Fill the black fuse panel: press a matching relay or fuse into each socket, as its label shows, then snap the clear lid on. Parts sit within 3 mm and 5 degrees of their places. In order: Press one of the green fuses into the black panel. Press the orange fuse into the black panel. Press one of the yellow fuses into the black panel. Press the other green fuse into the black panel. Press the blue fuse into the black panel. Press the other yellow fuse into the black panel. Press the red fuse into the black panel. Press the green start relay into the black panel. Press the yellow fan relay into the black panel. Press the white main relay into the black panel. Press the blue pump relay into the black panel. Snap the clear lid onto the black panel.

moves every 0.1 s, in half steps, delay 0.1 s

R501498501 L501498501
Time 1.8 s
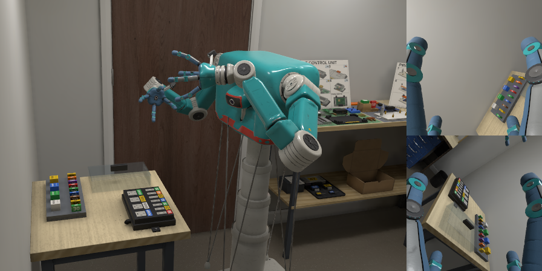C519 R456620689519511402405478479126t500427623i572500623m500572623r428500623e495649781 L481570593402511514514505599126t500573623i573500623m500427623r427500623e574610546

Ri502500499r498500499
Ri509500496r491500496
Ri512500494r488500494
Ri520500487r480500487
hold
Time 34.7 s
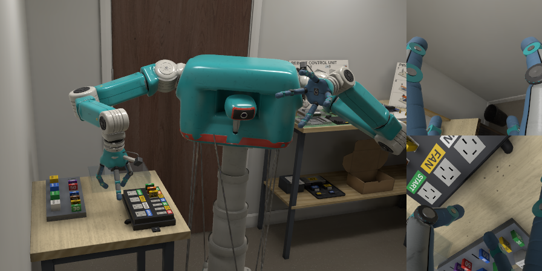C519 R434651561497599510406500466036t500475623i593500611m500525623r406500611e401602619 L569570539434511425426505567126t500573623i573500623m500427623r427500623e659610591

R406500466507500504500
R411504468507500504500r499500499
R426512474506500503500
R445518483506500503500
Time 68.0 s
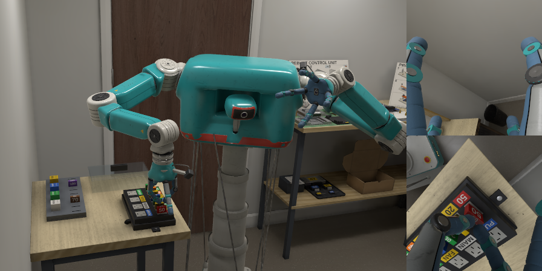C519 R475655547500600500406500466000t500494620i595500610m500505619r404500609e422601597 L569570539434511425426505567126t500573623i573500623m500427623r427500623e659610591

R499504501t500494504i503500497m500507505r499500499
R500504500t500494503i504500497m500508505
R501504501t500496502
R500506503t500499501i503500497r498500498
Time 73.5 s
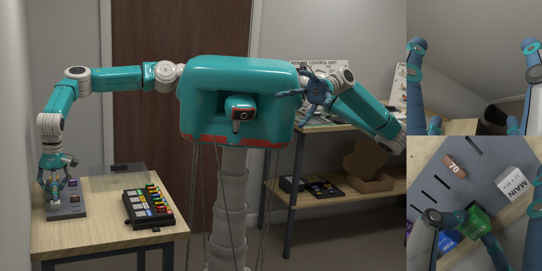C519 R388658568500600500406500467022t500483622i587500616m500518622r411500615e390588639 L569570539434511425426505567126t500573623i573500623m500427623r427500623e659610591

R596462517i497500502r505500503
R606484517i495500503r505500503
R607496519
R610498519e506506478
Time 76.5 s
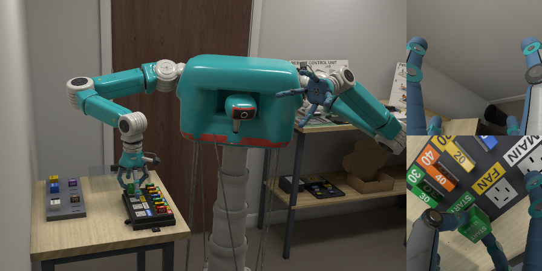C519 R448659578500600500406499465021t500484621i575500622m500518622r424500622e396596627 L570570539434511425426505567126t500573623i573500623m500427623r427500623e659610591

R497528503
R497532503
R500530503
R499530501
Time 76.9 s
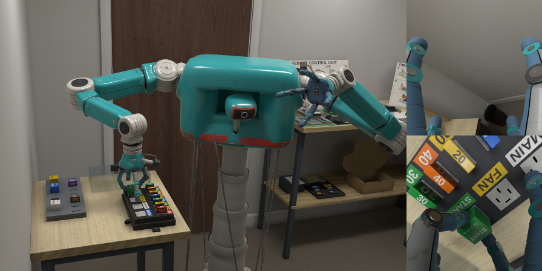C519 R448661578500600499406499465020t500485621i575500622m500519621r425500622e396597627 L570570540434510425426505567126t500573623i573500623m500427623r427500623e659610591

hold
hold
R499510501
R499496501t500524484m500465475
R499494501t500509496m500486494
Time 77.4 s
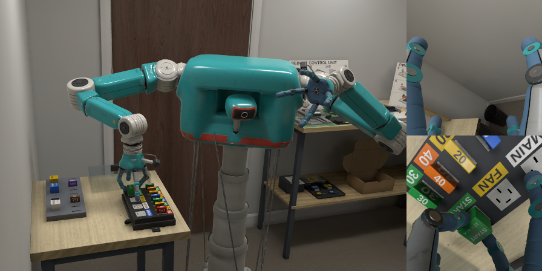C519 R448661578500600499406499465020t500485621i575500622m500519621r425500622e396597627 L570570540434510425426505567126t500573623i573500623m500427623r427500623e659610591

Rt500500499m500500501
R500494500t500499499m500501500
R499490501t500502499m500498499
R492470503t500501499m500499499
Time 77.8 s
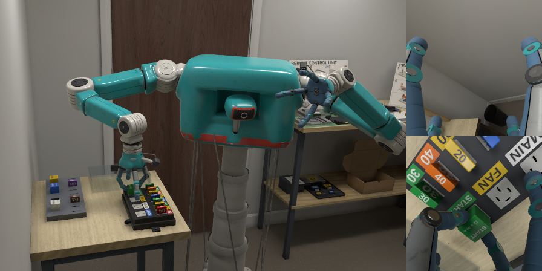C519 R448660578500600500406500465024t500482622i575500622m500520622r425500622e396596627 L569570539434511425426505567126t500573623i573500623m500427623r427500623e659610591

R479450508t500498499i501500499m500502499r499500499
R448452515t500498499m500502499
R421470525t500495501i510500495m500503501r489500495
R404486529t500495502i515500492m500503502r487500493
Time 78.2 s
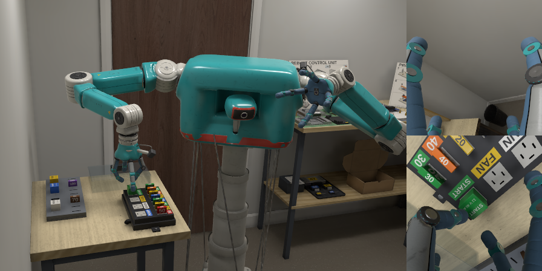C519 R442653579500600500406500465027t500481621i576500621m500521621r425500621e393590632 L570570539434511425426505567126t500573623i573500623m500427623r427500623e659610591

R401494529t500496502i514500491m500503502r485500491
R404496529500502500500t500497501i510500493m500502501r489500492
R404498529i507500494r492500494
R401498529i505500496m500501500
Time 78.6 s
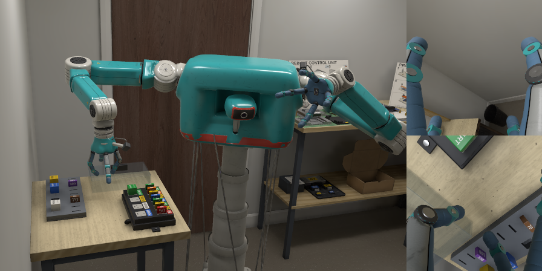C519 R424651584500600500406500465035t500476623i589500614m500524623r410500614e389580647 L569570539434511426426505567126t500573623i573500623m500427623r427500623e659610591

R402498527
R404498529r499500499
R404498529i501500499
R404500529
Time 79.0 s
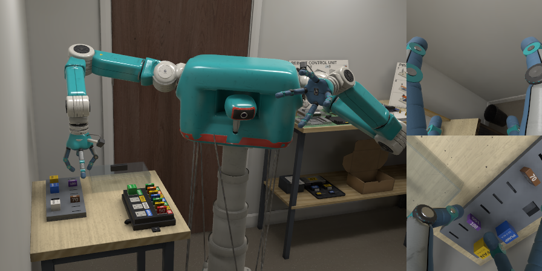C519 R400651591500600500406500466037t500475623i595500609m500525623r404500609e389571658 L569570539434511425426505567126t500573623i573500623m500427623r427500623e659610591

R407504529
R423512522500500500500
R444518517
R472514510
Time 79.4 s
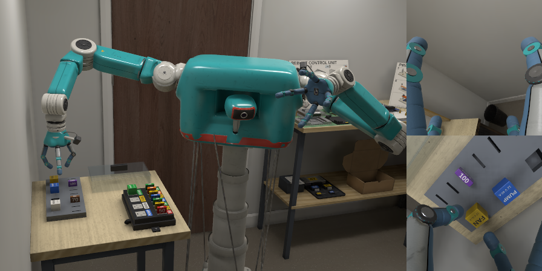C519 R380652596500600500406500466037t500475623i596500608m500525623r404500609e389568662 L569570539434511425426505567126t500573623i573500623m500427623r427500623e659610591

hold
hold
hold
hold
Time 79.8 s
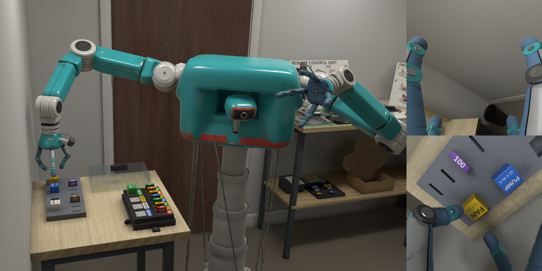C519 R377654597500600500406500466037t500475623i596500608m500525623r404500609e389569661 L569570539434511425426505567126t500573623i573500623m500427623r427500623e659610591

hold
R500512500500502500500
R500526500
R499534501
R500534500
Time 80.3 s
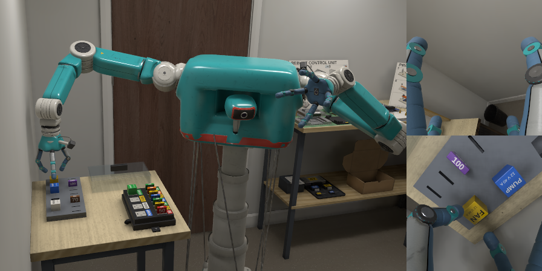C519 R377657597500600500406500467037t500475623i596500608m500525623r404500609e389571661 L569570539434511425426505567126t500573623i573500623m500427623r427500623e659610591

R500528500
R500518500t500503500m500496500
R499508501t500511500m500489500
R500502503t500504499i499500501m500493498r501500501
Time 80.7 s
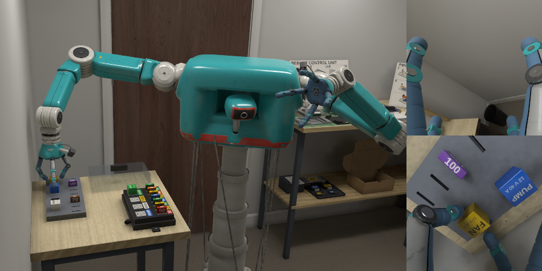C519 R377664597500600500406500467036t500475623i596500608m500525623r404500609e388575659 L569570539434511425426505567126t500573623i573500623m500427623r427500623e659610591

Rt500501501i501500500m500497500r500500499
Rt500504498i500500501m500493497r501500500
R500498500t500512495i497500503m500485493r504500503
Rt500517491i495500504m500476486
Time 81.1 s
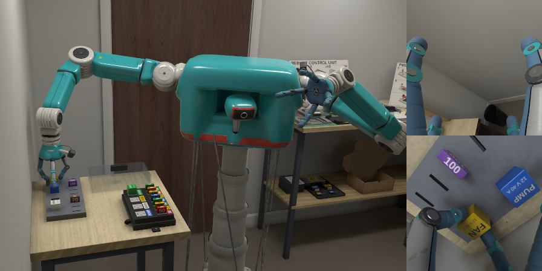C519 R377664597500600500406500467026t500480623i597500608m500519623r405500609e388575659 L569570539434511425426505567126t500573623i573500623m500427623r427500623e659610591

R500492500t500517491i493500506m500475485r504500503
R503466500i494500505r505500504
R510438498i495500503r505500504
R533428487i496500502m500476486r506500504
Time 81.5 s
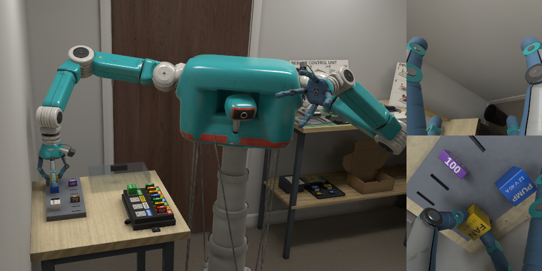C519 R377662597500600500406500467022t500482622i589500615m500517622r409500613e388573660 L569570539434511425426505567126t500573623i573500623m500427623r427500623e659610591

R560436476i497500502r506500504
R583460468i494500503r506500503
R593482463r506500503e497512473
R597494461r505500503
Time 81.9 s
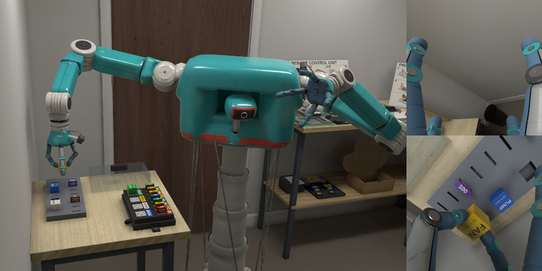C519 R388649592500600500406500467022t500482622i584500618m500517622r416500617e389569660 L569570539434511425426505567126t500573623i573500623m500427623r427500623e659610591

R599496460i495500502
R599498460r503500502
R597498461r504500502
R597498461
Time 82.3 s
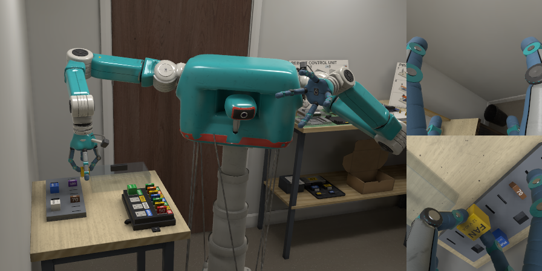C519 R410649584500600500406500467022t500482622i577500621m500517622r421500620e388576650 L569570539434511425426505567126t500573623i573500623m500427623r427500623e659610591

R597498461
R597498461500498500500
R597498461
R597504461
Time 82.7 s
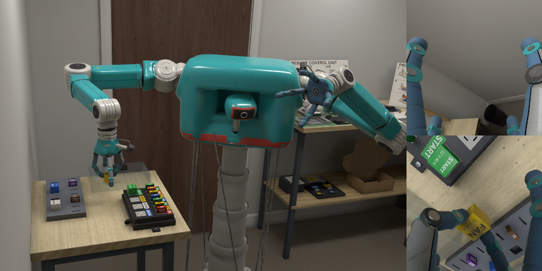C519 R431649575500600500406500466022t500482622i576500621m500517622r424500621e391586635 L569570539434511425425505566126t500573623i573500623m500427623r427500623e659610591

R590510463
R565522473e533530446
R539532487e521524471
R517522496e508512488
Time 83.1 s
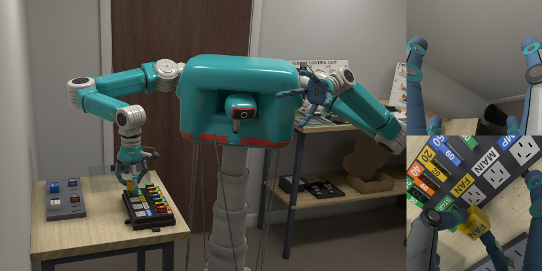C519 R450652567500600501406500466022t500482622i576500621m500517622r424500621e399595619 L570570539434511425425505566126t500573623i573500623m500427623r427500623e659610591

hold
hold
hold
R500504500499498499500t500520488m500472481
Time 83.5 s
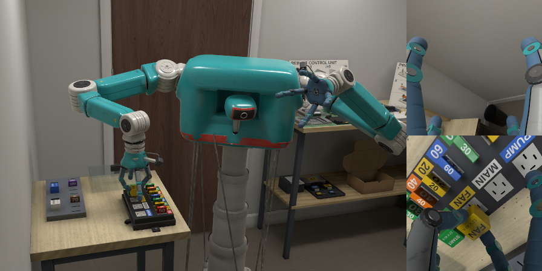C519 R452655567500600500406500466022t500482622i576500621m500517622r424500621e401596618 L569570539434511425426505567126t500573623i573500623m500427623r427500623e659610591

R500510500t500530479i501500500m500461466r499500500
R500510500500498500500t500532476i500500501m500459462r500500501
R500508500m500458461r501500500
R500506503
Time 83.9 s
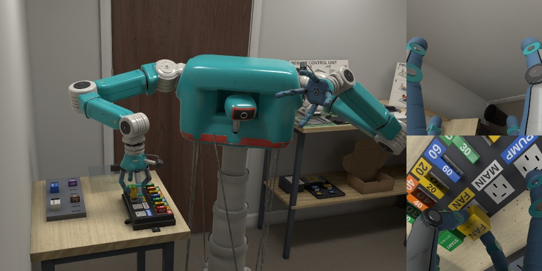C519 R452657566500600500406500465021t500483622i577500621m500517622r423500621e401597618 L569570539434511425426505567126t500573623i573500623m500427623r427500623e659610591

R500506503
Ri501500499
hold
hold
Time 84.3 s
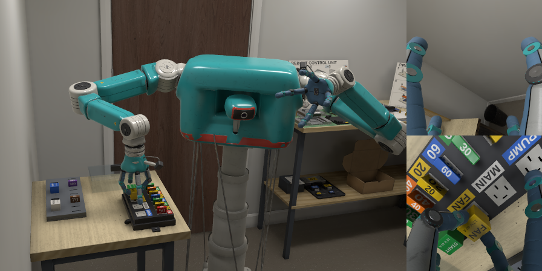C519 R452658567500600500406500465021t500483622i577500622m500518622r425500621e401598618 L569570539434511425426505567126t500573623i573500623m500427623r427500623e659610591

R499508501t500530477i499500500
R499514501
R499518501
R499520501
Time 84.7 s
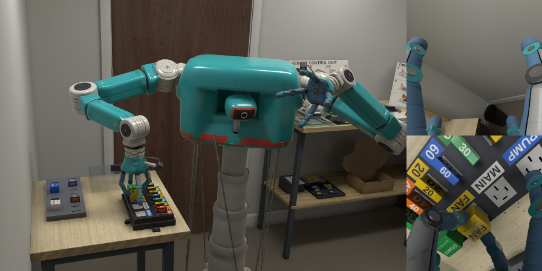C519 R452659566500600499406500465021t500484621i576500621m500518622r425500621e401598618 L570570539434511425426505567126t500573623i573500623m500427623r427500623e659610591

R499524504
R499530504
R497534503
R499532501
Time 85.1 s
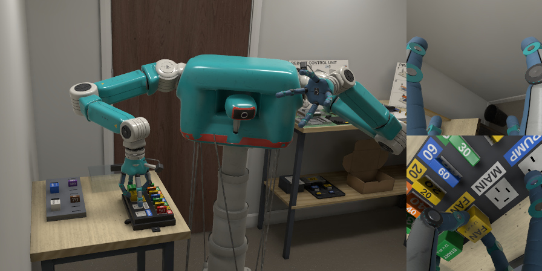C519 R452661567500600499406500465020t500484621i576500622m500518621r425500621e401599618 L570570540434510425426505567126t500573623i573500623m500427623r427500623e659610591

R499530501
hold
hold
R499512501
R499496501t500524485m500465475
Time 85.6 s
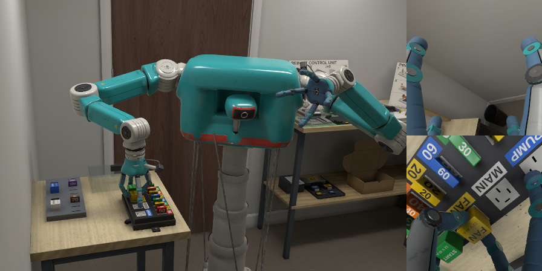C519 R452661567500600499406500465020t500484620i576500622m500518621r425500621e401599618 L570570540434510425426505567126t500573623i573500623m500427623r427500623e659610591

R499494501t500509496m500486494
Rt500500499m500499500
R500494500t500499499m500501500
R499490501t500502499m500498499
